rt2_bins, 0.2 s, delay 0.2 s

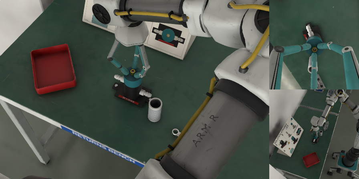R 531 6 124, 0 0 -100, 62 -78 0, 21, tips 0 -17 199, 15 8 199, -15 9 200. Base. Camera 39 -253 845, 50 26 -83, 45 -89 0

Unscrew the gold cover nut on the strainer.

0 128 128 128 128 128 128 247 128 131 128 125 126 128 128 128 128 128 128 128
